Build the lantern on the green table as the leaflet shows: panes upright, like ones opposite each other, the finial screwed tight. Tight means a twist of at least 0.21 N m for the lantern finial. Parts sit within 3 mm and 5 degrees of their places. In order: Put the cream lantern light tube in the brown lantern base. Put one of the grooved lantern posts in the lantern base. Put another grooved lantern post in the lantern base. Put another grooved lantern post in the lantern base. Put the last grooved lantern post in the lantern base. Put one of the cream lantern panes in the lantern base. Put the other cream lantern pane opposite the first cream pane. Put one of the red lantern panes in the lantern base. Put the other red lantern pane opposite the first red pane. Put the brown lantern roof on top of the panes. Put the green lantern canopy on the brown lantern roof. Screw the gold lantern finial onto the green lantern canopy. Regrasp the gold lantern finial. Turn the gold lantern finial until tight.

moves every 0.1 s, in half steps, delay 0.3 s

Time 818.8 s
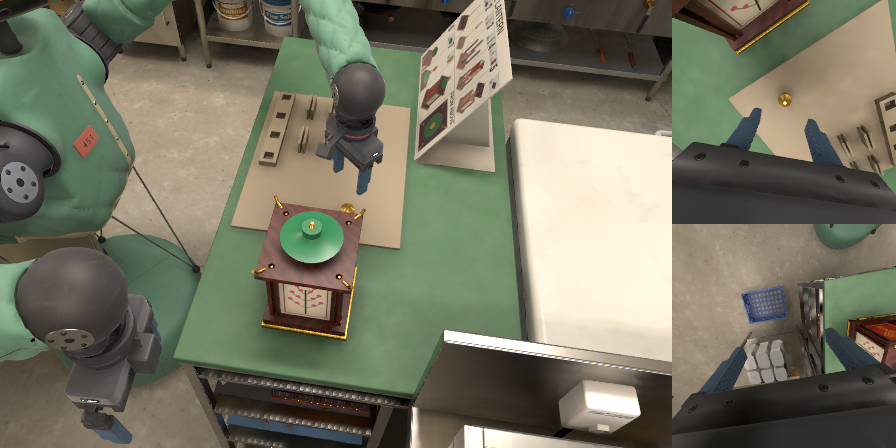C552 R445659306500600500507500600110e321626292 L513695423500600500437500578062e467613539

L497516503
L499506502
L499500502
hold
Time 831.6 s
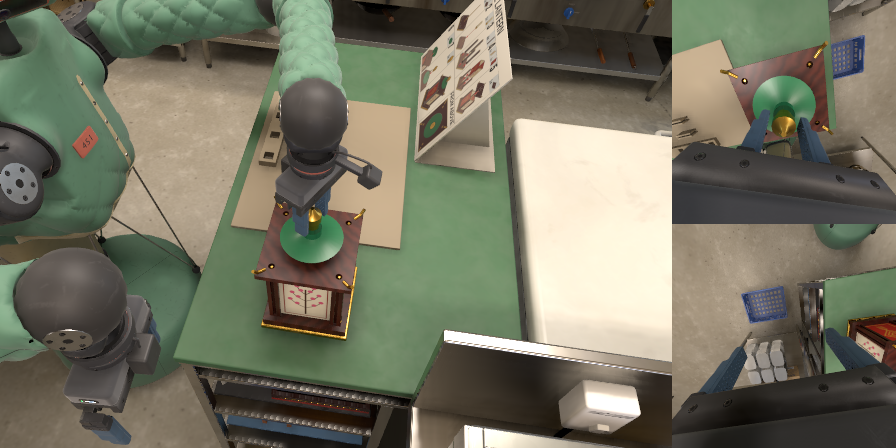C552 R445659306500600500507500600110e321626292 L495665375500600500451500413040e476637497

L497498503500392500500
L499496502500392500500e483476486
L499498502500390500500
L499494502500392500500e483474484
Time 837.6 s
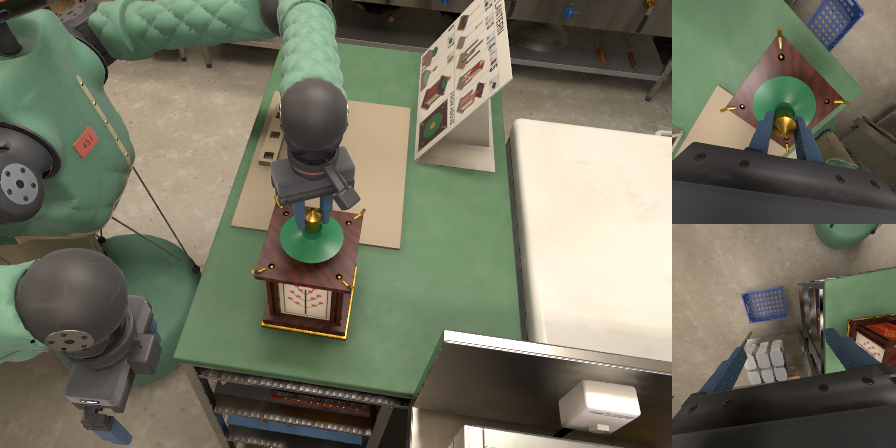C552 R445659306500600500507500600110e321626292 L496665375500600500406500467029e479644497

L496498501500498500500
L496496501500464500500
L497496503500422500500e491482490
L497496503500398500500e478448496
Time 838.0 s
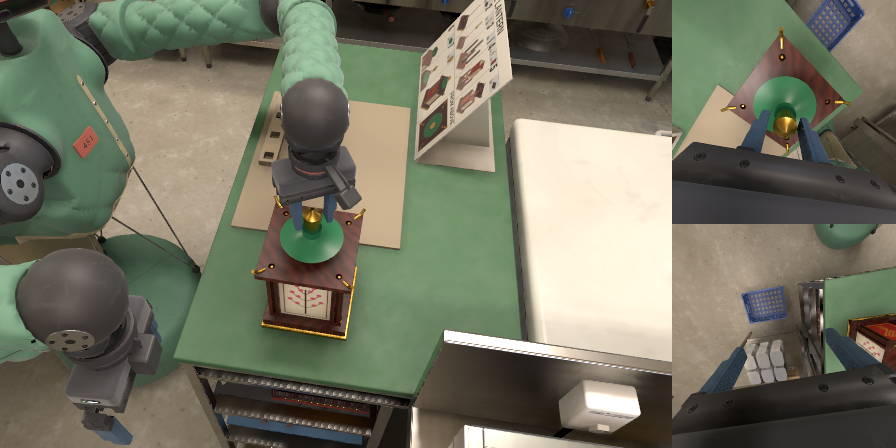C552 R445659306500600500507500600110e321626292 L496665375500600500406500466040e479644496

L497496503499390498500e475444495
L497494503499392498500
L499496502500390500500e486478488
L501498504500390500500
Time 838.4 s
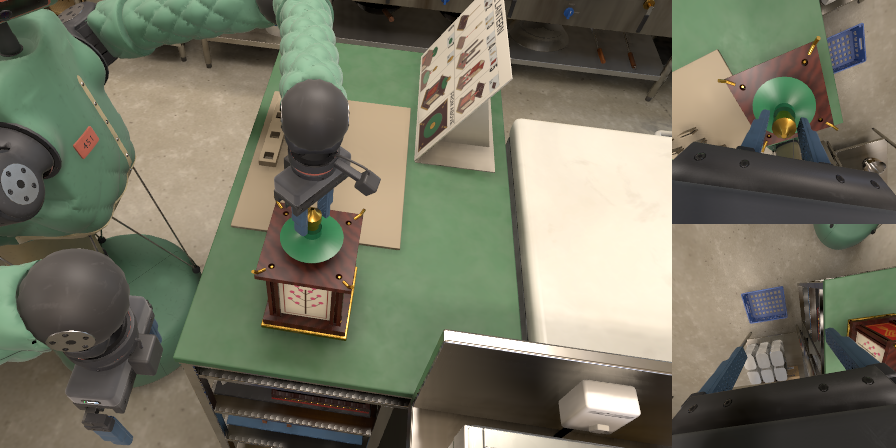C552 R445659306500600500507500600110e321626292 L495665375500600500447500415040e475635498

L499496502500390500500e483474486
L497498503500388500500
L497494503500390500500e483474484
L499498502500392500500e481472485
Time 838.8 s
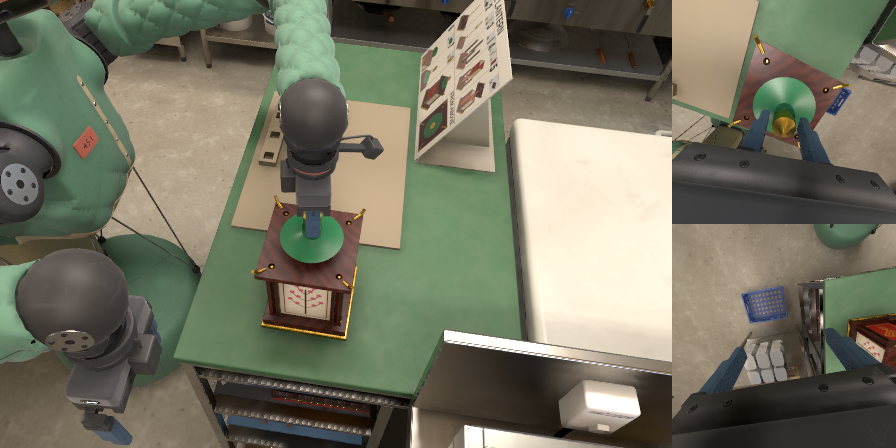C552 R445659306500600500507500600110e321626292 L496665375500600500515500401040e473630499

L499496502499392498500
L497496503500394500500
L497496503500398500500
L499498502500398500500
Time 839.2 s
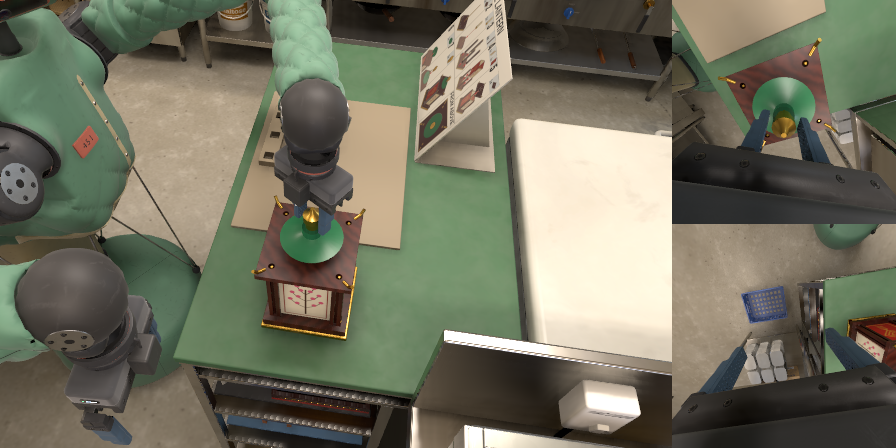C552 R445659306500600500507500600110e321626292 L496665375500600500582500443040e469622499

L499496502500394500500e480480481
L499496502500390500500e473470479
L497494503499388498500
L497496503499390498500e472472477
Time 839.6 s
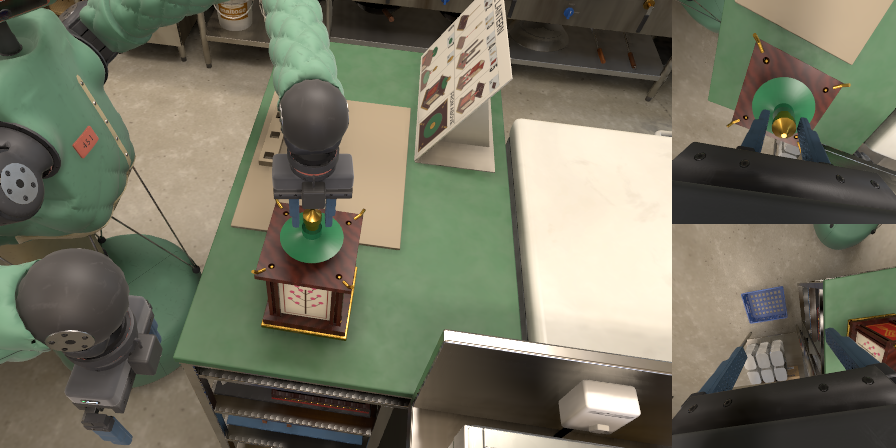C552 R445659306500600500507500600110e321626292 L496665375500600500599500515040e466617499

L497498503500392500500e469472474
L498496501500392500500
L498496501500390500500e466474471
L497496503499392498500
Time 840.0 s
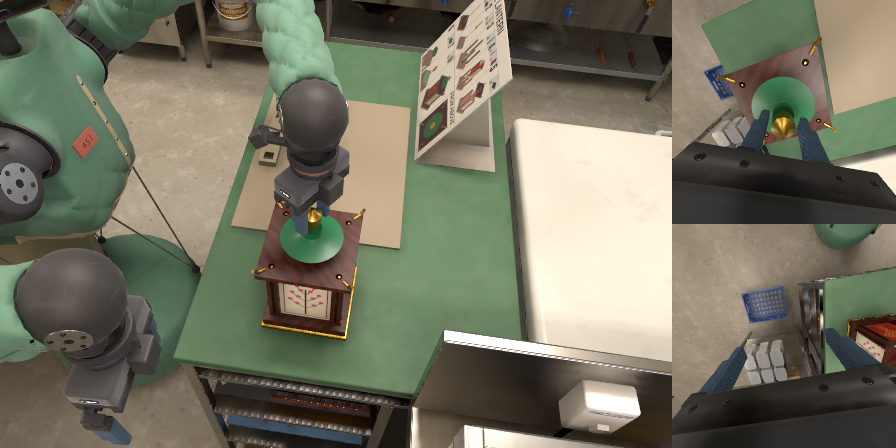C552 R445659306500600500507500600110e321626292 L496665375500600500557499582040e460609498

L497494503499392498500e461472468
L497496503498394501500e460474464
L499496502498392501500
L499496504499420498500
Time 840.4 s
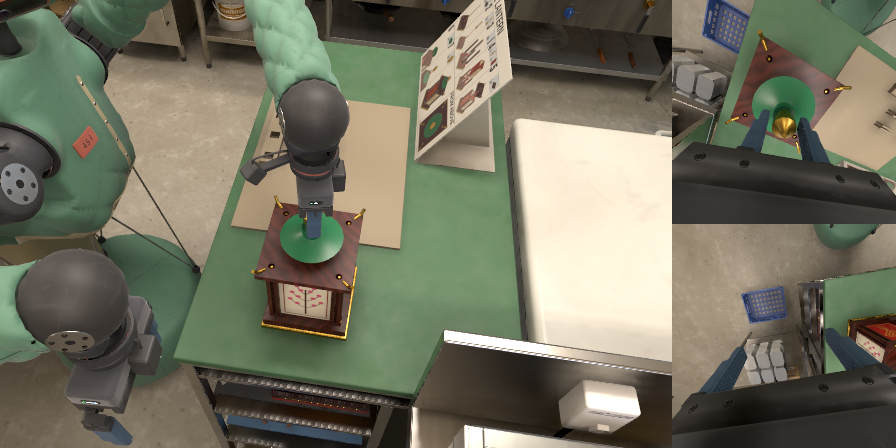C552 R445659306500600500507500600110e321626292 L496665375500600501480499598040e452601495

L499496504500460500500e487500472
L499498502500490500500
L499498502500500500460
hold
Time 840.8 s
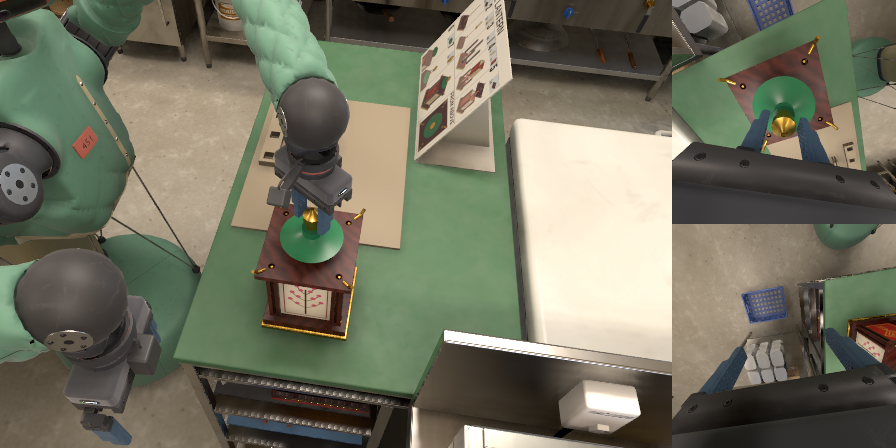C552 R445659306500600500507500600110e321626292 L496664375500600500424500566040e444594491

hold
hold
hold
L496498501500528500500e540536500
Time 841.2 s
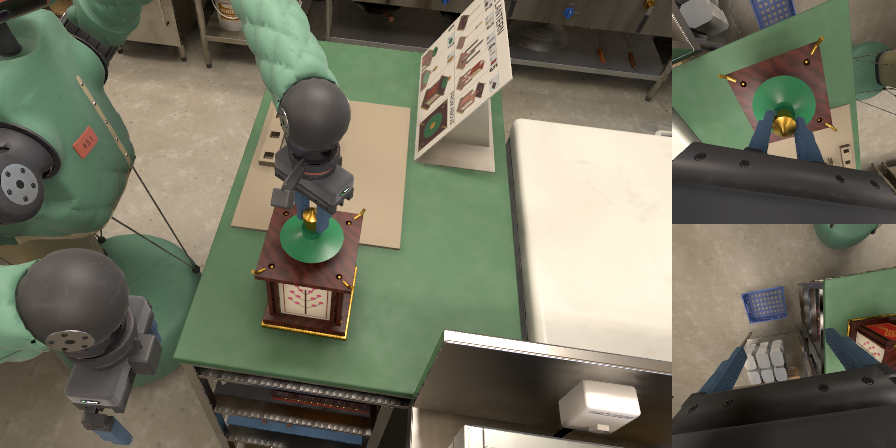C552 R445659306500600500507500600110e322626292 L496665375500600500424500564029e442593490

L496496501500568500500
L497496503498596501500
L496496501498606501500e554558505
L496496501500608500500e546556499
L494496502498612501500e545556497
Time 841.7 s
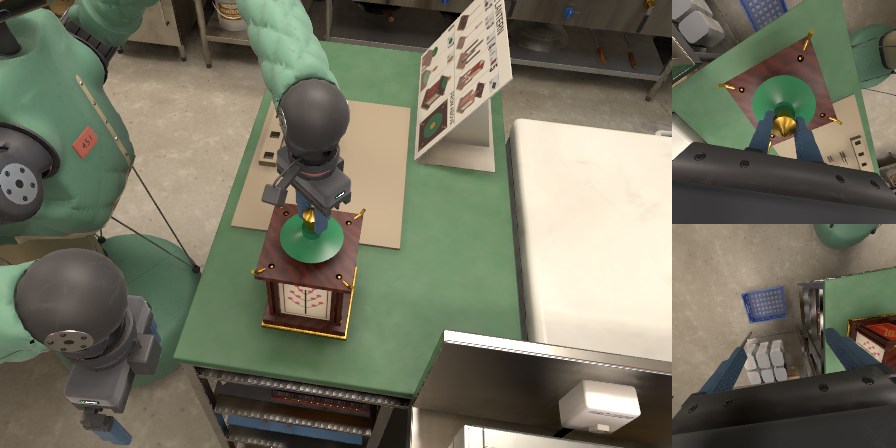C552 R445659306500600500507500600110e321626292 L496665375500600501440500580029e448597493

L495496504499610502500e543554495
L495496504501610502500
L495496504501612502500e537554491
L495496504501610502500
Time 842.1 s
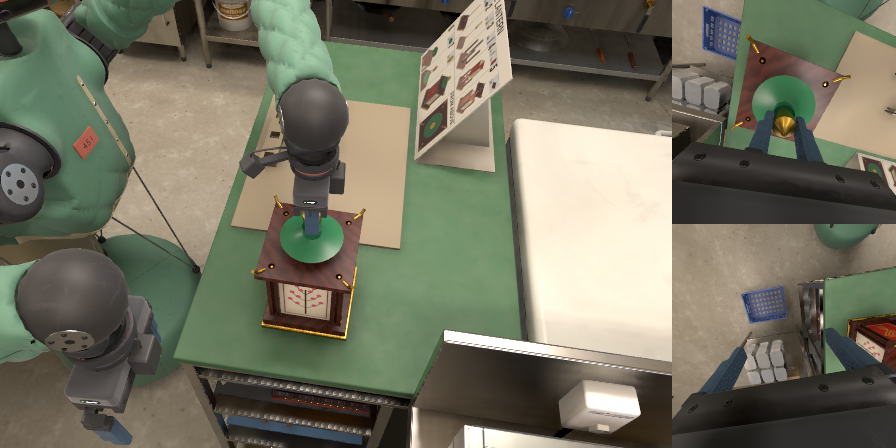C552 R445659306500600500507500600110e321626292 L496665375501600500515500599029e457606497

L495496504501610502500e529550487
L497496505501606502500
L497496505501602502500e514532485
L497496505501604502500e512528484
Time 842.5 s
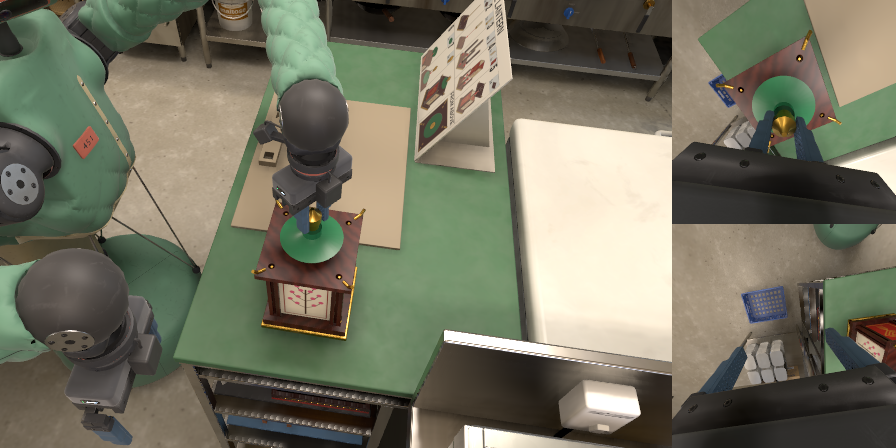C552 R445659306500600500507500600110e321626292 L496665375501600500581499558029e464615499

L497496505500608500500
L497496505501610502500e520546483
L497496505501610502500
L499496504500612500500e517542480
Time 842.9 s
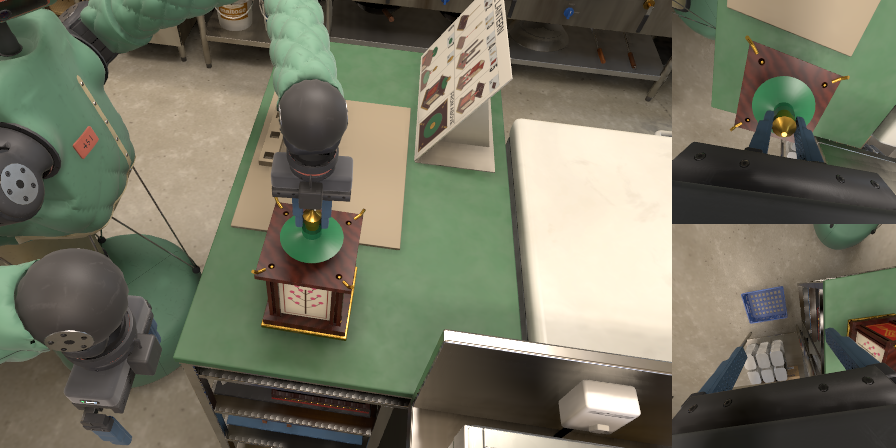C552 R445659306500600500507500600110e321626292 L496665375501600500597499475029e470622499

L499496504501610502500
L499496504501610502500e515542481
L499496504500610500500
L499496504500610500500e511536480
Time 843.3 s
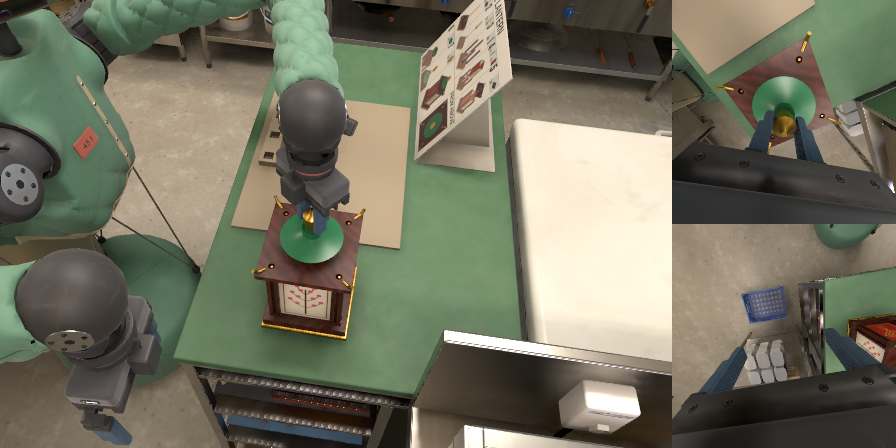C552 R445659306500600500507500600110e321626292 L495665375501600500558500418029e472628499

L499496504500608500500
L499496502500610500500e508532479
L499496502500608500500
L499496502500610500500e507530475
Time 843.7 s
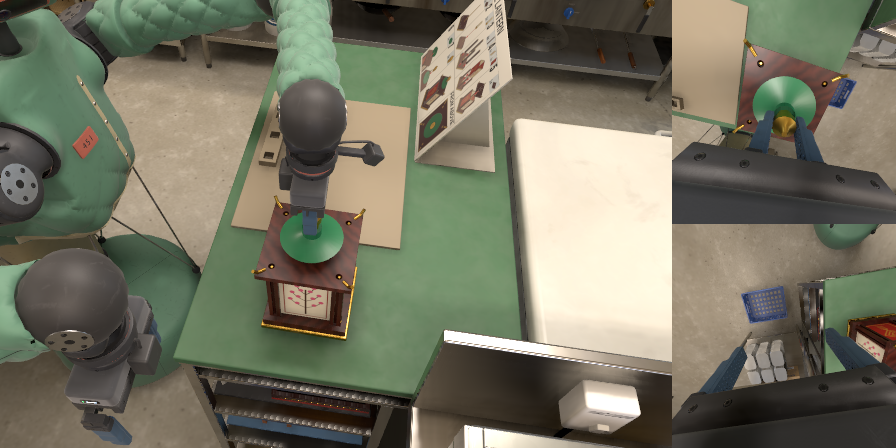C552 R445659306500600500507500600110e321626292 L495665375500600500481500402029e475635498

L499496502500592500500
L499496502500550500500
L499496502500516500500
hold
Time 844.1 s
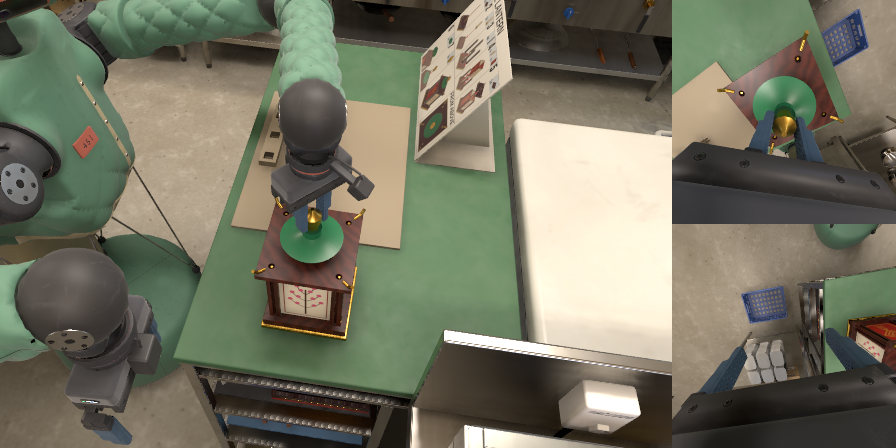C552 R445659306500600500507500600110e321626292 L495665375501600500416500446029e478640497

hold
L499496502500500500511
hold
hold
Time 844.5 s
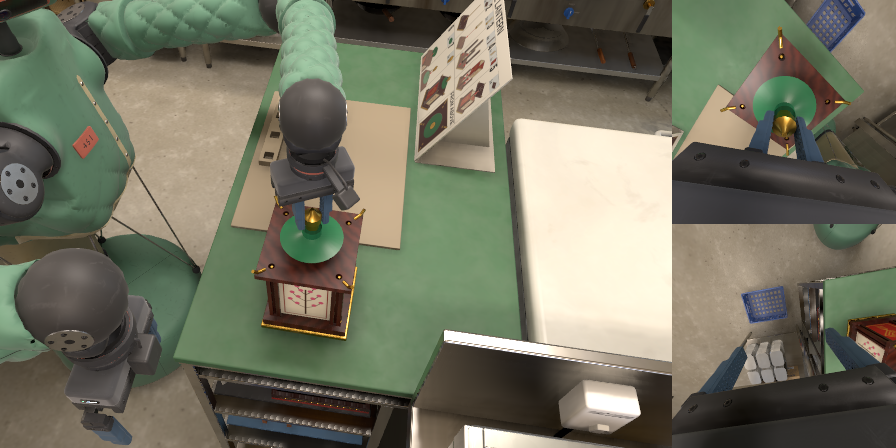C552 R445659306500600500507500600110e321626292 L496665375500600500406500467029e478642497

hold
L496498501500482500500e495496483
L496498501500442500500
L497496503500406500500e490484488
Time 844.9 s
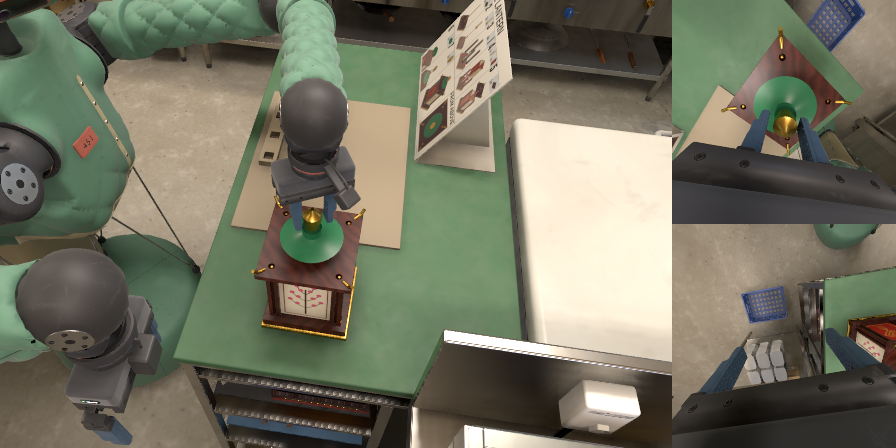C552 R445659306500600500507500600110e321626292 L496665375500600500406500467040e478642497

L497496503500392500500
L499496502500392500500e488480489
L499498502500392500500
L499496502500390500500e486478490
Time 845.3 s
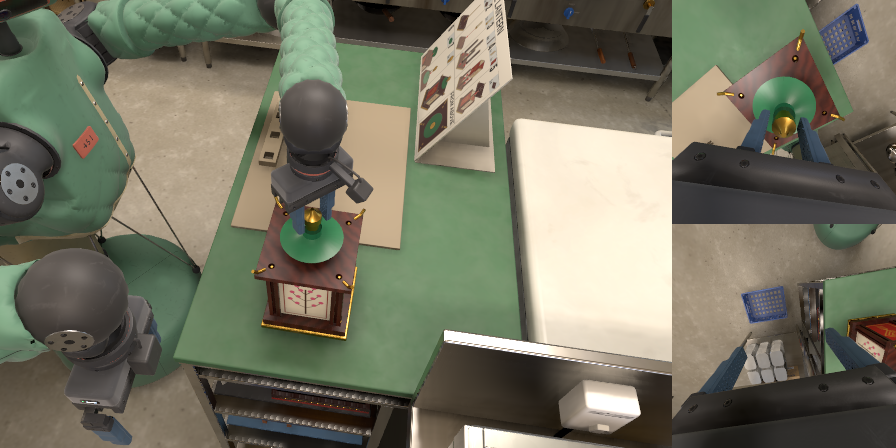C552 R445659306500600500507500600110e321626292 L496665375500600500425500434040e477639497

L497496503500392500500
L497494503500392500500e484476490
L499496502499392498500
L499496502499390498500e483474486
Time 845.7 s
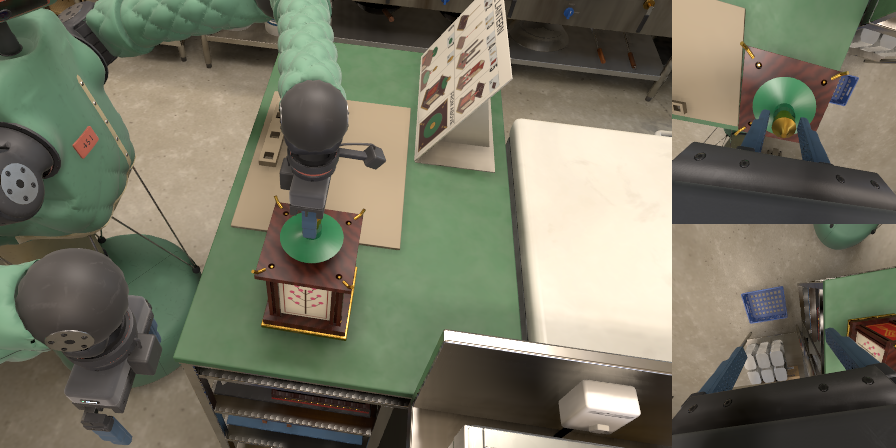C552 R445659306500600500507500600110e321626292 L496665375500600500496500400040e475634498

L497498503500390500500
L497496503500392500500e481474485
L499496502500392500500
L499494502500390500500e478472482
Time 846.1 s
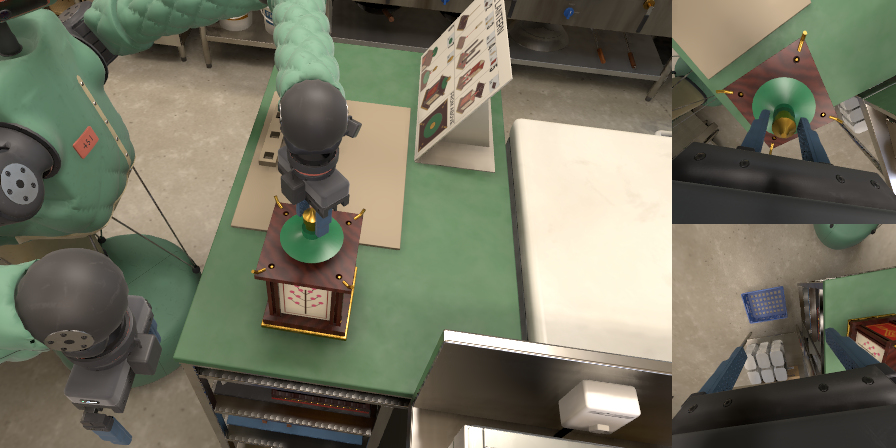C552 R445659306500600500507500600110e321626292 L496665375500600500569500428040e472627499

L497496503500392500500
L497496503499390498500e476470482
L499498502499392498500e475470478
L499496502500390500500e472470477
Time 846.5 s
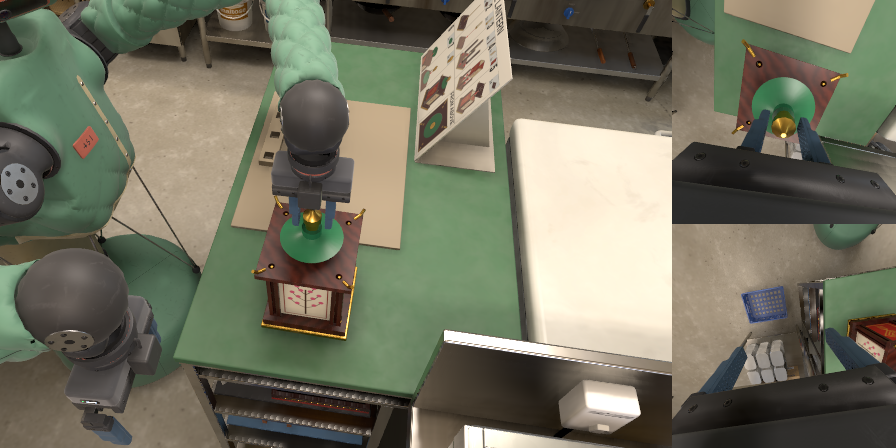C552 R445659306500600500507500600110e321626292 L496665375500600500600500499040e468620499

L497496503498392501500
L497496503498390501500e470472476
L497496503500390500500
L496496501500392500500e465472467
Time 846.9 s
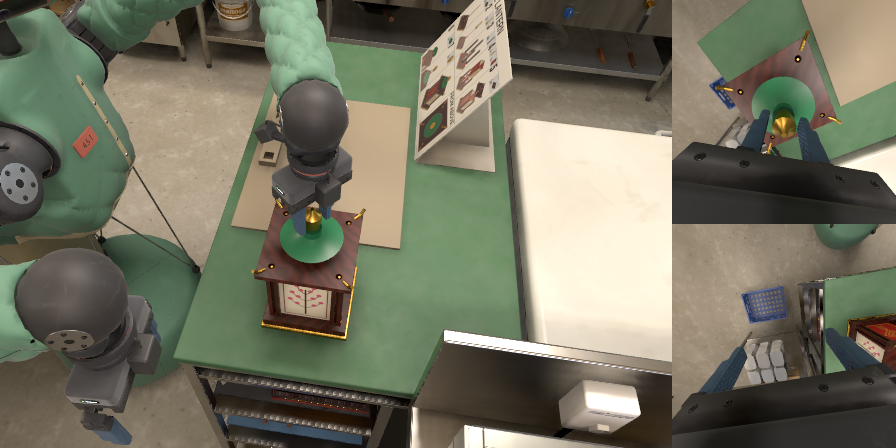C552 R445659306500600500507500600110e321626292 L496665375500600501570499572040e462611498

L499496502500392500500
L499496502499390498500e462474465
L499498502499390498500e459474462
L497496503500406500500
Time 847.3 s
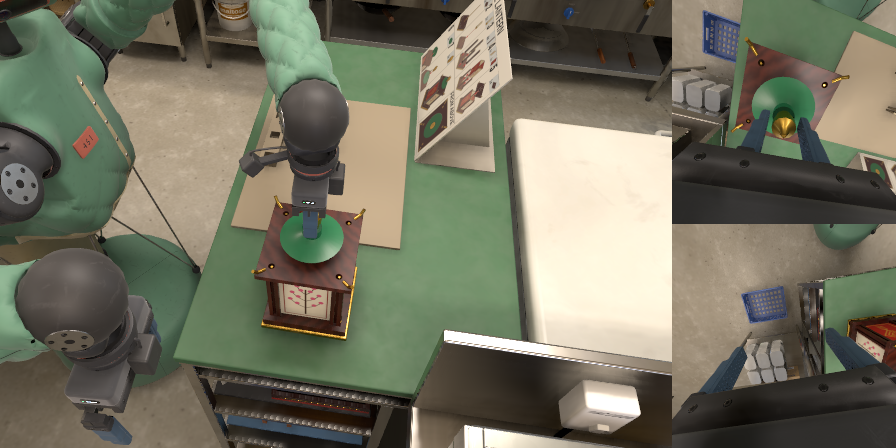C552 R445659306500600500507500600110e321626292 L495665375500600500497500600040e454603496

L499494504500448500500
L499496504
hold
L497498503500502500460
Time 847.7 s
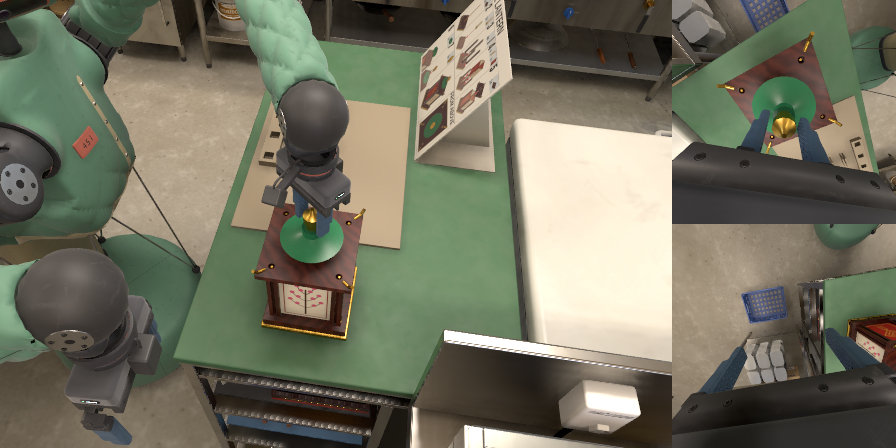C552 R445659306500600500507500600110e321626292 L495665375500600500428500569040e445595492

hold
hold
hold
hold
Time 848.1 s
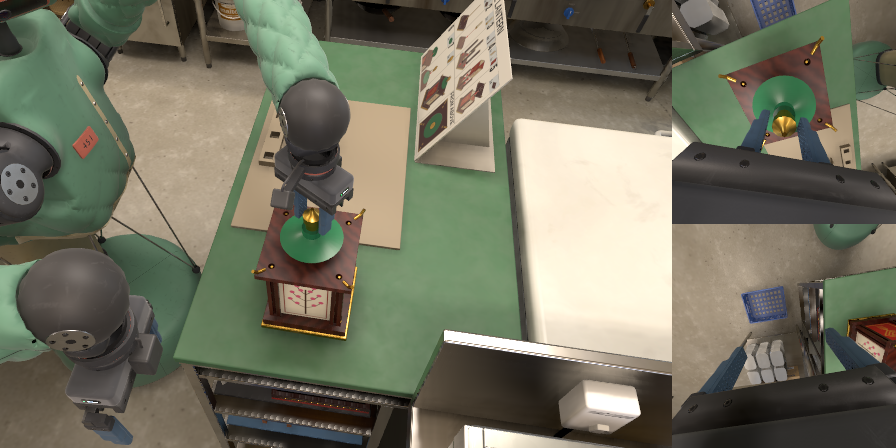C552 R445659306500600500507500600110e322626292 L496665375500600500424500565040e445595492

hold
L497496503500516500500e510516484
L497496503500558500500e527528494
L497496503500594500500
L497496503498608501500e549550504
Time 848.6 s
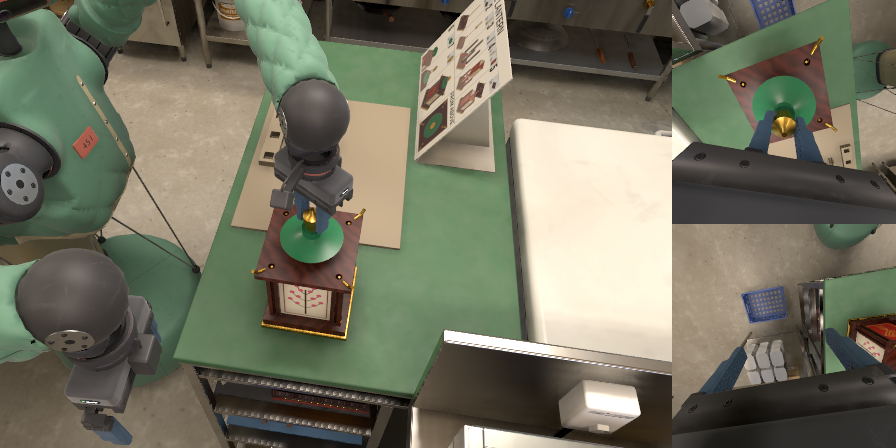C552 R445659306500600500507500600110e321626292 L496665375500600500424500565029e445595492

L497496503498610501500
L497496503500608500500e545554497
L497496503501610502500e543554495
L497496503501610502500
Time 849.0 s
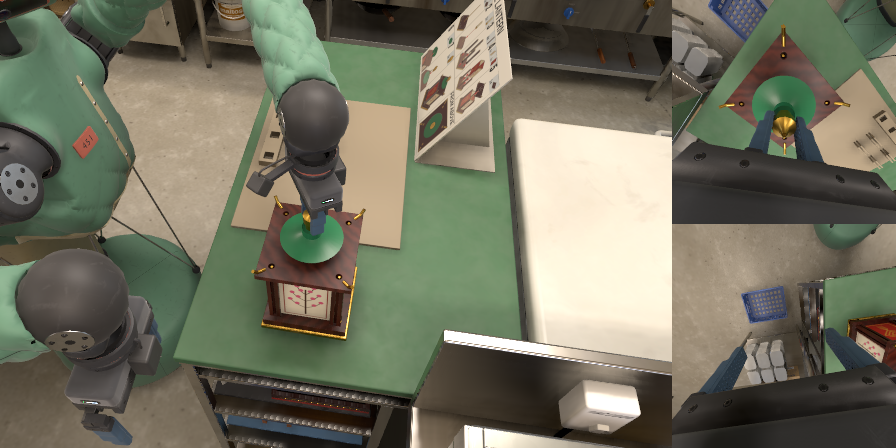C552 R445659306500600500507500600110e321626292 L496665375501600500472500596029e451600495

L497496503501608502500e539554490
L497496503501610502500e533552490
L497496503501610502500e532552488
L497496503501610502500e531554484
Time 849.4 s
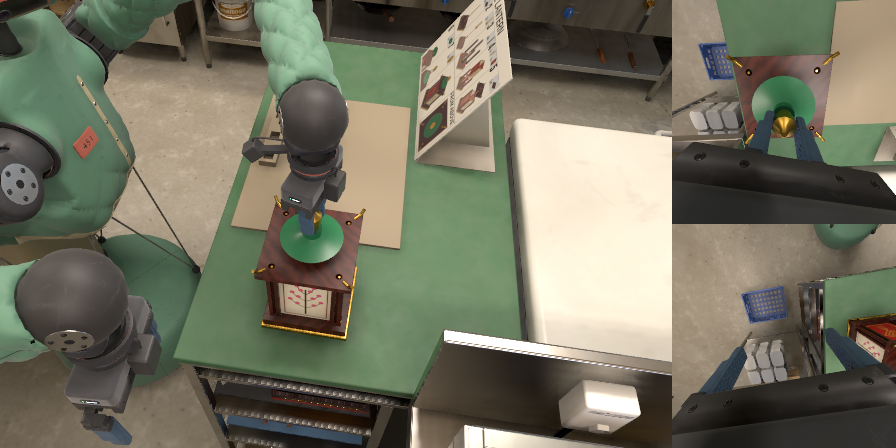C552 R445659306500600500507500600110e321626292 L496665375501600500549499587029e460609498

L497496505501610502500e527550486
L497496505501610502500
L497496505501608502500e524548484
L497496505501610502500
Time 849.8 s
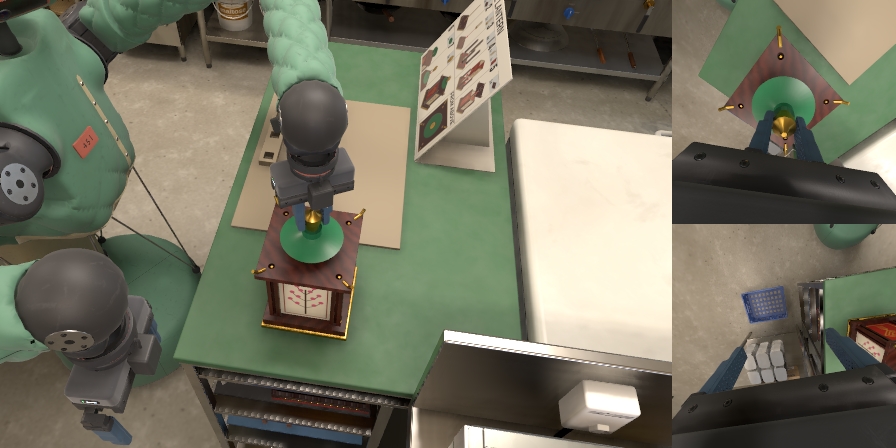C552 R445659306500600500507500600110e321626292 L496665375501600500597499525029e466617499

L497496505501608502500e517542480
L497496505501608502500
L499496504501612502500e514542479
L499496504501610502500
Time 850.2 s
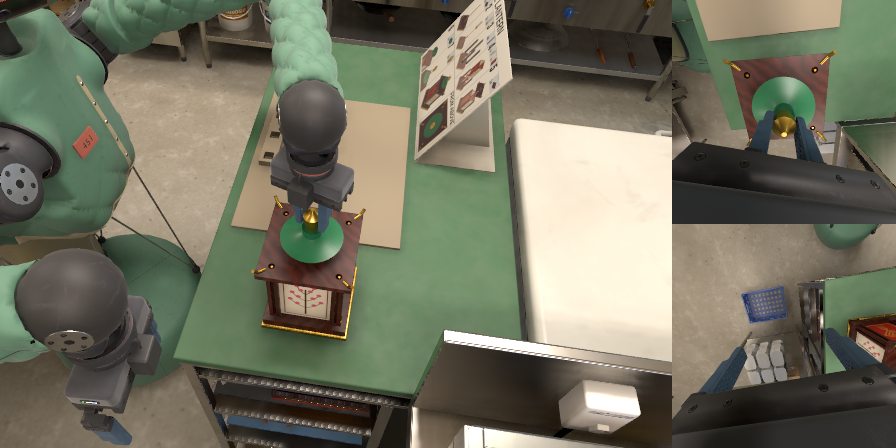C552 R445659306500600500507500600110e321626292 L496665375501600500585499447029e471625499

L499496504501608502500e512536478
L499496504500610500500
L499496502500610500500e508534479
L499496502500610500500
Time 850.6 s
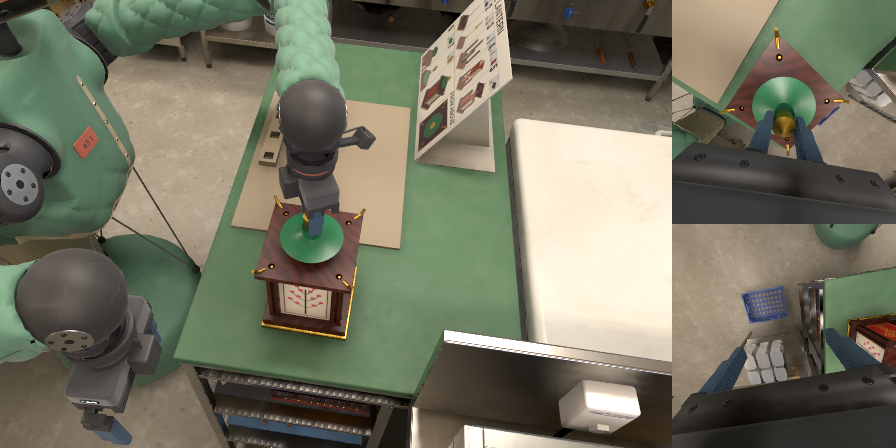C552 R445659306500600500507500600110e321626292 L495665375500600500521500402029e474632499

L499496502500608500500e506530477
L499496502500608500500
L499496502500592500500e504524480
L499496502500550500500
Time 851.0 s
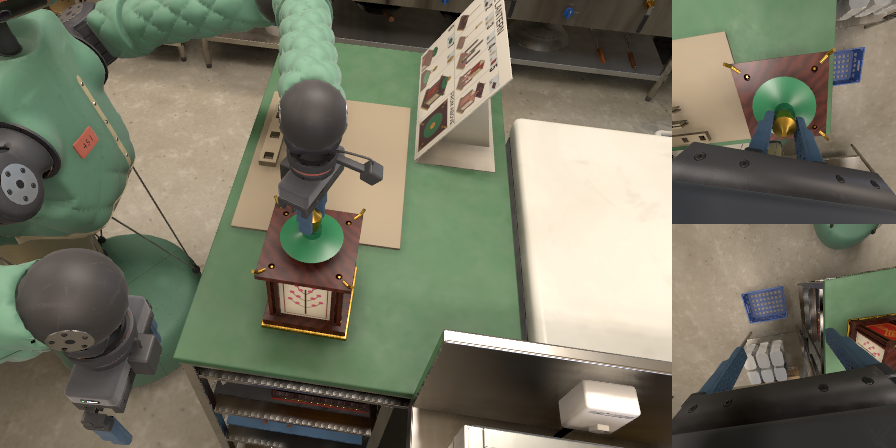C552 R445659306500600500507500600110e321626292 L496665375500600500443500418029e477638498

hold
hold
hold
L499496502500500500511
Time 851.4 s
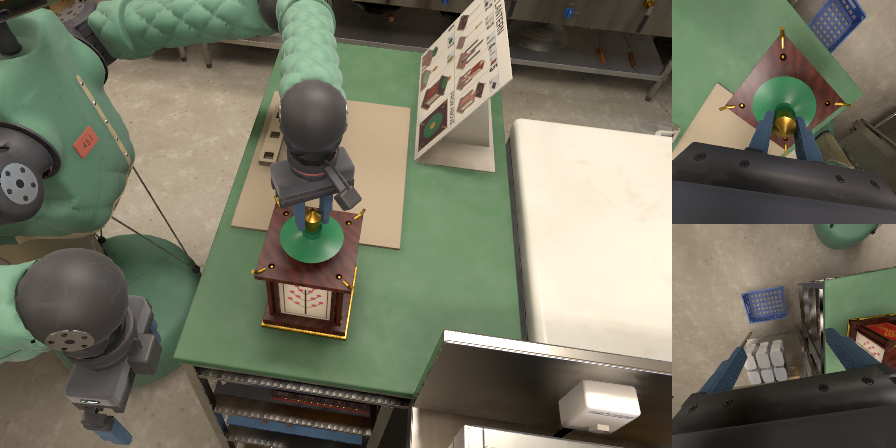C552 R445659306500600500507500600110e321626292 L496665375500600500406500466029e478642497

hold
hold
hold
L496498501500482500500
L496498501500442500500e493494485
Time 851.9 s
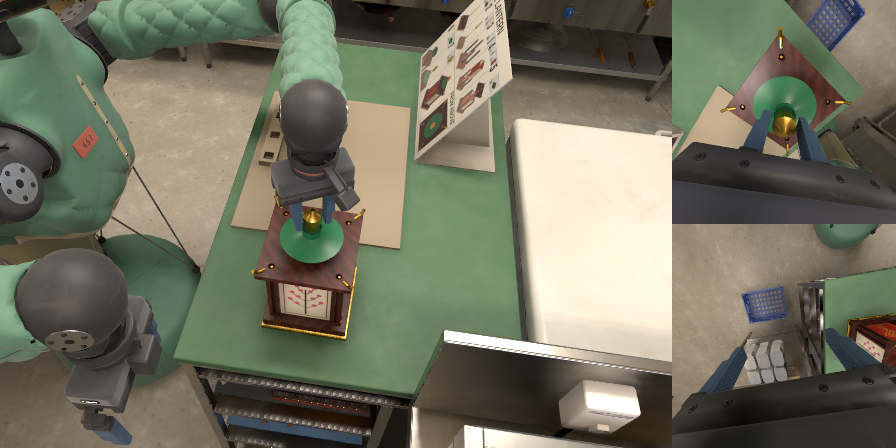C552 R445659306500600500507500600110e321626292 L496665375500600500406500467040e478642497

L497496503500406500500
L497496503500394500500e489482491
L497498503500392500500
L497496503500392500500e488478489
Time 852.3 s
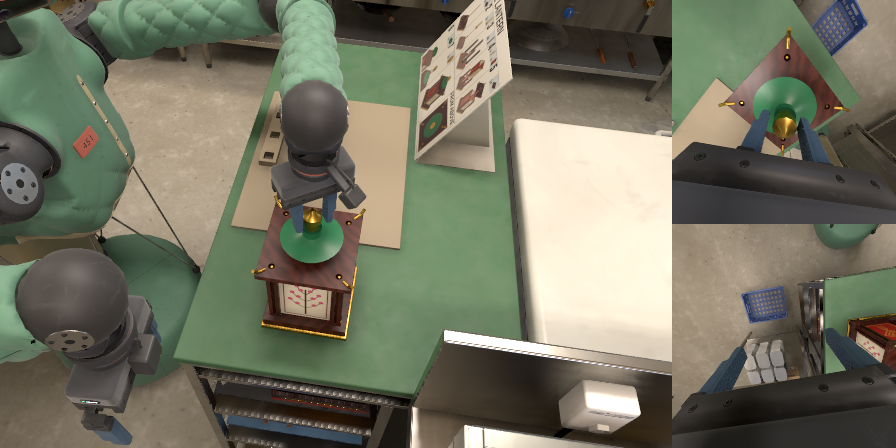C552 R445659306500600500507500600110e321626292 L496665375500600500414500449040e478641497

L499496502500388500500
L499494502499390498500e486476488
L499498502500390500500
L497496503500392500500e484476488
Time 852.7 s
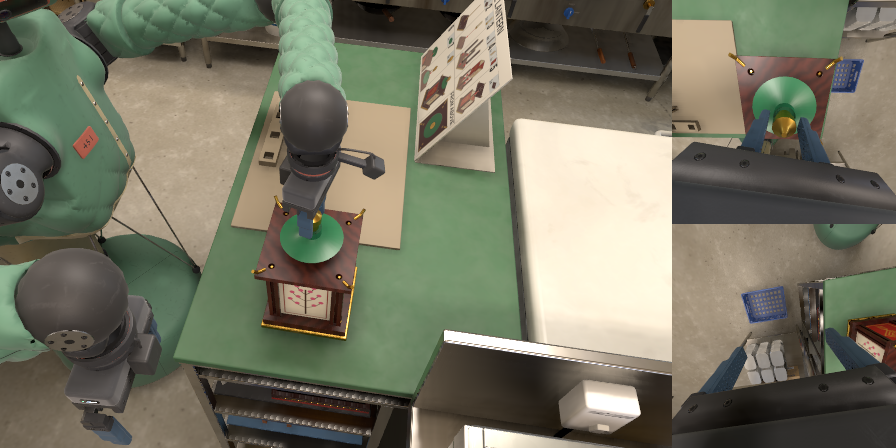C552 R445659306500600500507500600110e321626292 L496665375500600500475500403040e476636498

L497496503500392500500
L499496502499390498500e481472487
L499496502500390500500
L497496503500390500500e480472483
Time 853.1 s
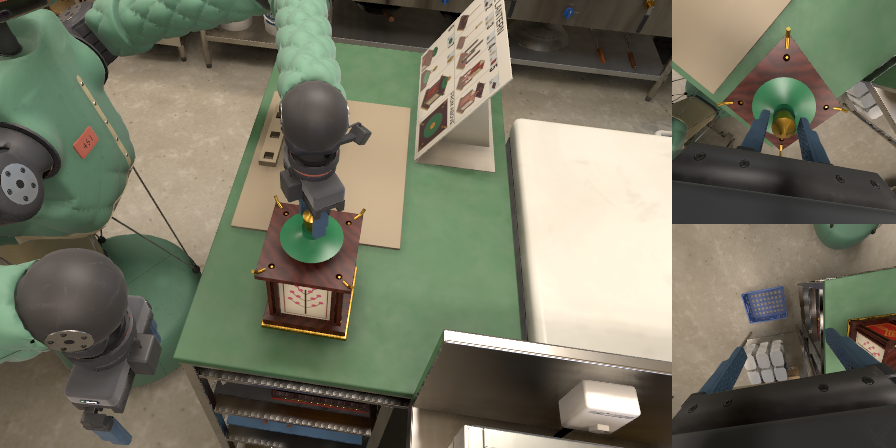C552 R445659306500600500507500600110e321626292 L496665375500600500553500415040e473630499

L497498503500390500500
L499496502500392500500e478472482
L499496502500390500500
L497494503499390498500e475470478
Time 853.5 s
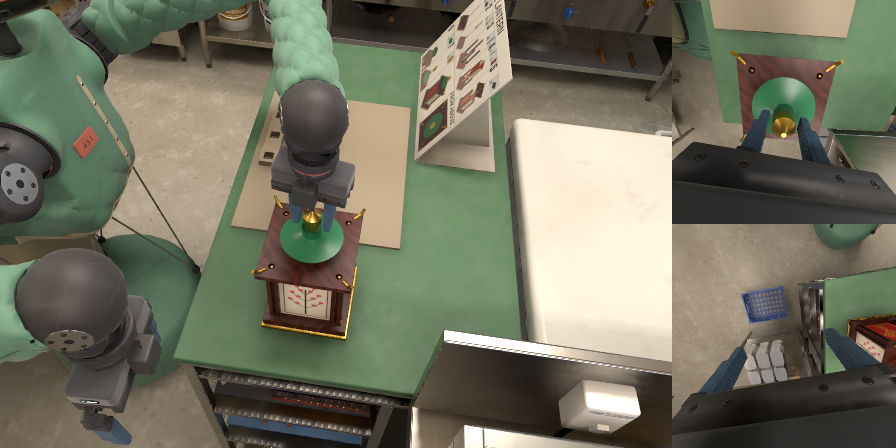C552 R445659306500600500507500600110e321626292 L496665375500600500598500480040e469622499

L497496503500392500500e473470479
L497496503500392500500
L499496502500392500500e472474475
L499498502499390498500
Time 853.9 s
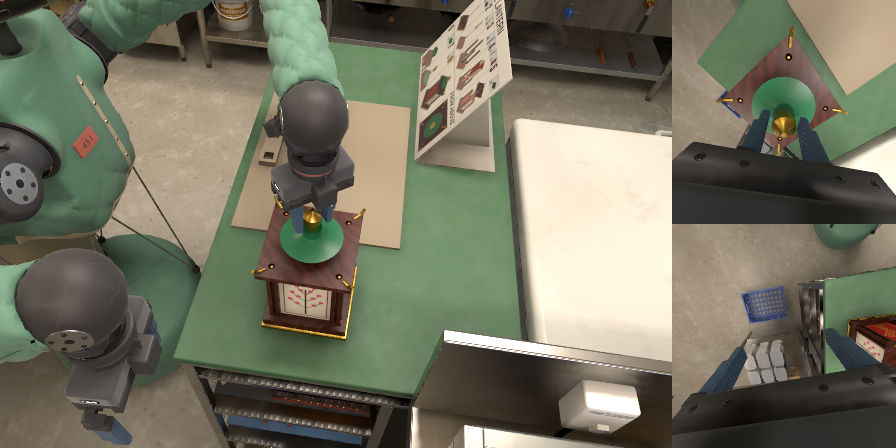C552 R445659306500600500507500600110e321626292 L496665375500600501582499557040e464614498

L496496501499392498500e466472471
L496496501500392500500e464472469
L499494502498390501500
L499496504499392498500e463476467
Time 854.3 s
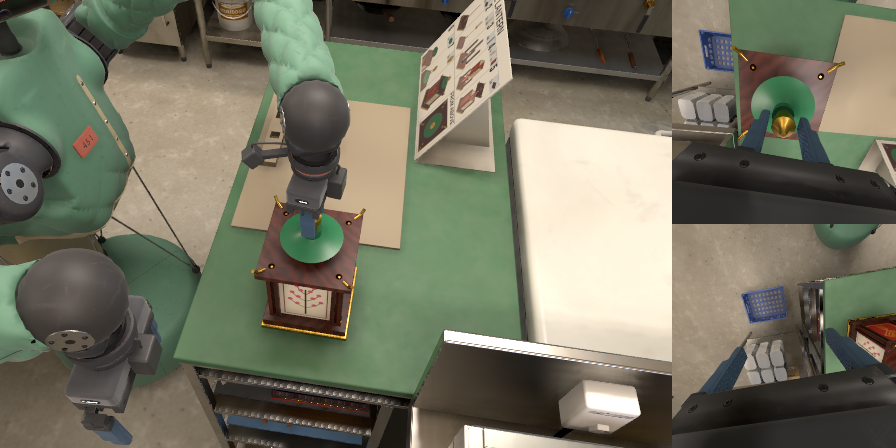C552 R445659306500600500507500600110e321626292 L496665375500600501516499599040e457606497

L499498504499408498500
L496496501500450500500
hold
hold
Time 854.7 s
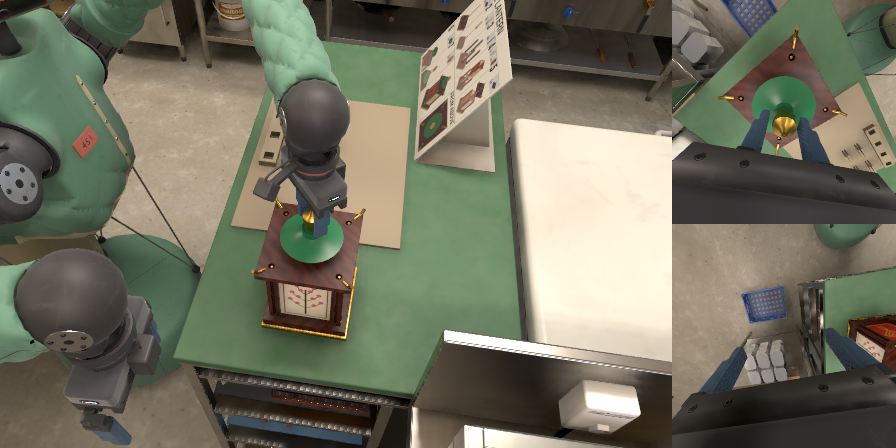C552 R445659306500600500507500600110e321626292 L496665375500600500440500580040e449597493

L499496504499500498460
hold
L497496503
Le502512480
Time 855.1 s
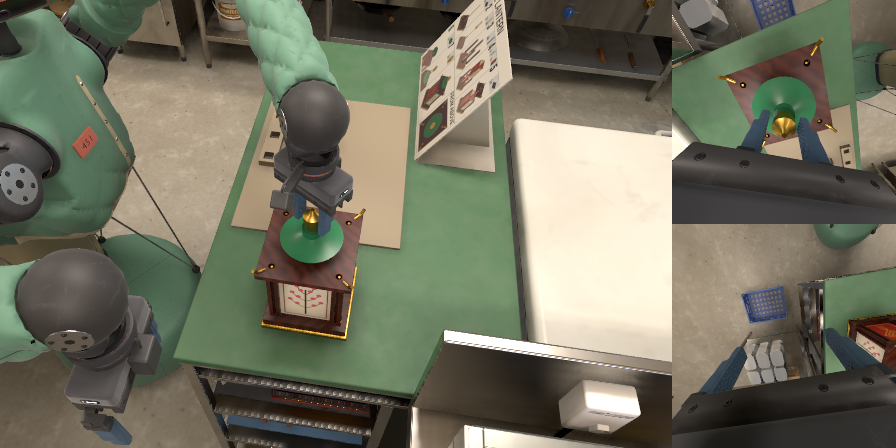C552 R445659306500600500507500600110e322626292 L496665375500600500424500565040e446596492

hold
L497500503e514520485
L496502501500516500500e536536495
L497502503500556500500
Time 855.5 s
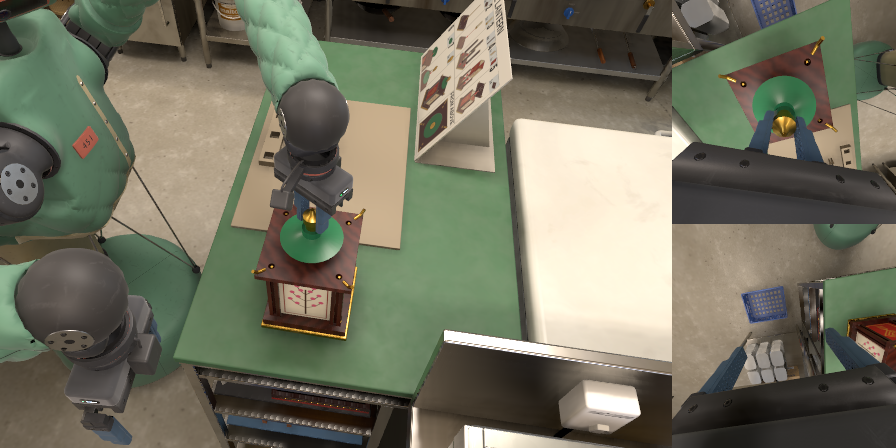C552 R445659306500600500507500600110e321626292 L496665375500600500423500564029e446595492

L497502503501590502500
L497502503501604502500e548556500
L496502501501606502500
L497502503501608502500e542554494
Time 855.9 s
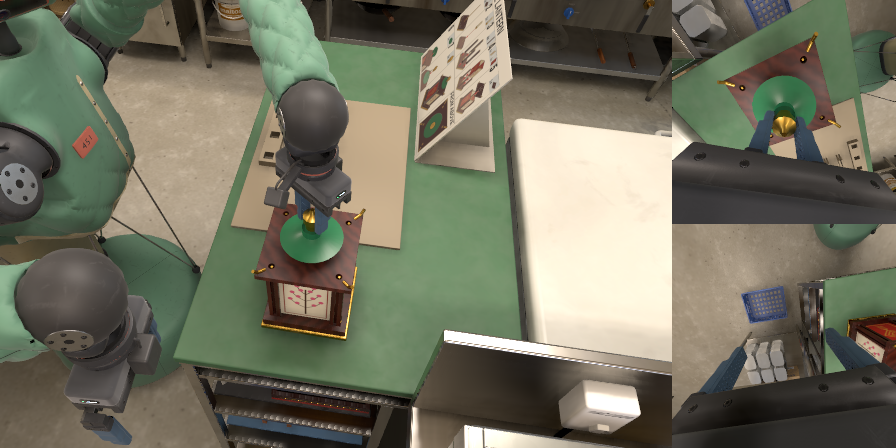C552 R445659306500600500507500600110e321626292 L496665375501600500436500577029e450599494

L497502503501612502500
L497502503501608502500e537554491
L497502503501608502500e532552488
L497502503501610502500
